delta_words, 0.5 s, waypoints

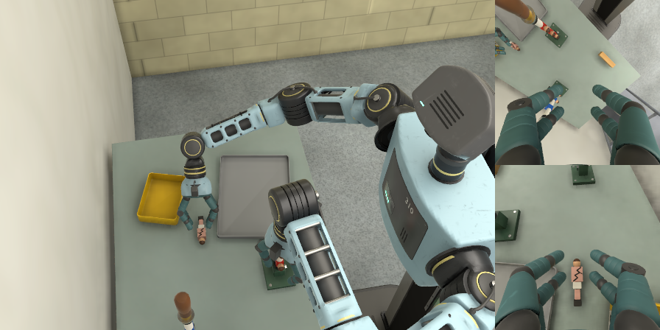R -147 1321 798, 5 76 -64, -100 0 -8, 36, tips 18 -26 131, 19 26 131, -19 26 131, -19 -25 131. L 67 983 498, -1 100 0, 76 0 -65, 41, tips 19 29 131, 19 -28 131, -19 -29 131, -19 29 131. Base. Camera 1403, -1 80 60, 100 1 0

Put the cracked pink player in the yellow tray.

R right 1 down 55 ccw 2 close 1t500500500i500500500m500500500r500500500 L right 0 open 1t500500500i500500500m500500500r500500500
